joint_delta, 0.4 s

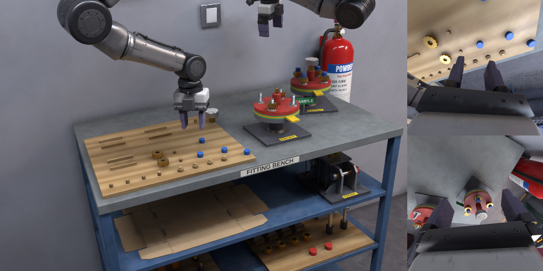R joints 8 22 -22 112 15 -108 0, 417 -243 292, 10 -13 -99, 43 -89 16, 94. L joints 1 52 -80 115 11 -64 41, 109 239 124, 0 0 -100, -61 -79 0, 41. Torso joints 716. Base. Camera -942 685 609, 83 -37 -42, -44 -90 -6

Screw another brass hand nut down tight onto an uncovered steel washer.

L400539635386545653792500 B500500500
